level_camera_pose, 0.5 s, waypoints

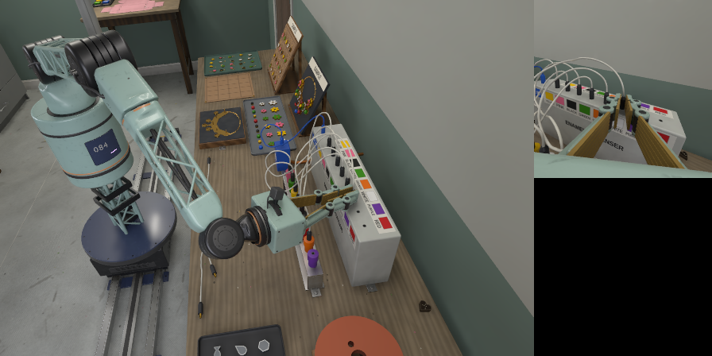R 160 631 632, 88 12 46, 47 0 -88, 11. Camera 844, -4 66 75, 100 7 0
R540658408588512546547500412011

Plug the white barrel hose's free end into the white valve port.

R540657408588512546547500412026
